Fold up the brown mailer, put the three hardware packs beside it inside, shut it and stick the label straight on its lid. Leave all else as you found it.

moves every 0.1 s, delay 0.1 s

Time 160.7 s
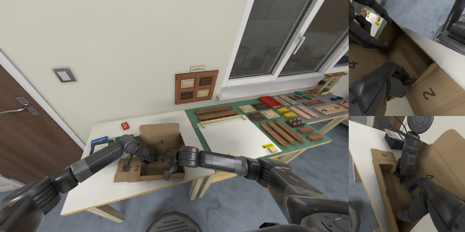C542 R494654323501600500429501570061t515509624i524585625m506585625r490540566l478539560e590612294 L458672334471594515404471493023t518458622i521444621m505397625r488394622l473397603e399606272

R501540520e496505496
R503543508e498508492
R503538501500500500500e498509491
R502531500
R502521499
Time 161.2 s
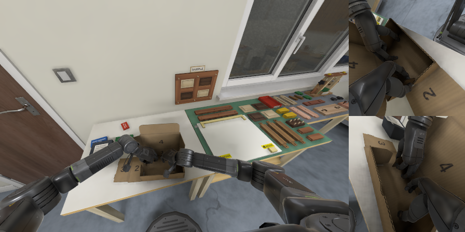C542 R494673330501600499429501570061t515509624i524585625m506585625r490540566l478539560e586616293 L457672334471594515404471493023t518458622i521444621m505397625r488394622l473397603e399606272

R502515499
R503513497
hold
Rm501502501
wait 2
Ri500502500m501503501 L496510498t498511501i496485503m500544485r500545492l503534506
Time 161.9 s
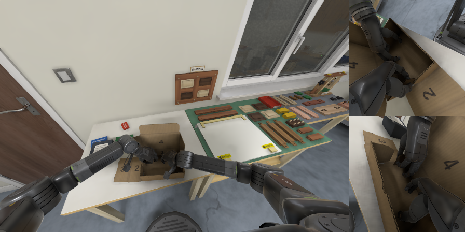C542 R493676330500600500429500570060t515508624i524584625m506584625r490540566l478539560e586617292 L457672335470594515404471493023t517458622i521444621m505397625r488394622l473397603e399606272

R503513498i500502501 L496507498t499510500i496493501m501560450r502567461l506560488
Rt501501501 L498501500t501497496i498505497m501551449r502556443l507560459
L501490502t502492496i500513494l505530451
Rm501504501 L502479500
Rt501502500i501504500 L503470498t500496498i500503498m500501497
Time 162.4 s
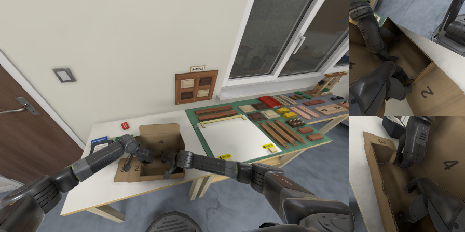C542 R493675330499600500429499570061t515508625i523583626m506584625r490540566l478539560e586617291 L456671333467593514406468494000t517461620i518445620m506456575r490460568l480462564e399606272

Rt501503500 L503467495499499498500t501496498m500500497r500500497l501500497
Ri501505500 L501469494497498495500m500500497r500500497l500500497
Ri501505500 L497476493494496490500m500500497r500500497
L494486492493495486500m500500497r500500497l500500497
Ri501505500 L491493492493494484500m500500497r500500497
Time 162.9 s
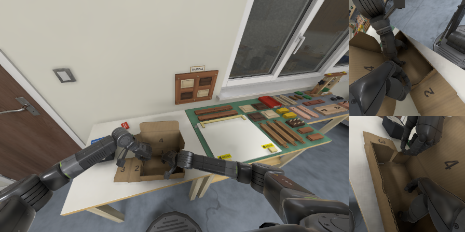C542 R493676330500600500429499570061t515508624i524584626m507585625r490540566l478539560e586617292 L457657330476597508403477492000t518458619i518446618m506456571r490460563l479461557e394601272

Rm499503502 L488494492493495483500t498536502i497471497m500500504r500500504l500500503
Rt501503501 L479496493496496485500t498531496i498476489
L469498493499498487500t499521486i499483489l500500503
Ri500501500 L457500493500500490500i501501492
Rt501507500i499498500m500499500l501500499 L449502493500500493500t500493491i500501498
